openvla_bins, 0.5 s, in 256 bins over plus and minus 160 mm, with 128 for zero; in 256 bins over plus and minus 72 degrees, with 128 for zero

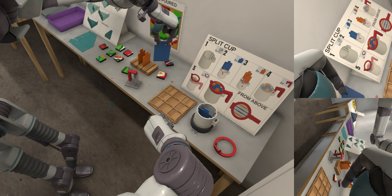R 79 100 586, 47 5 88, -69 -60 41, 25, tips 21 26 153, 22 90 155, 9 54 93. L 77 -259 838, -5 49 87, -99 8 -10, 10, tips 21 -35 153, 24 -74 155, 9 -56 79. Base. Camera 746, 0 -65 -76

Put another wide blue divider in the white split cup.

128 128 128 128 128 128 54 128 128 128 128 128 128 128 128 128 194 203 74 127 155 162 0 128 128 128 128 128 128 128 128 128 128 128 128
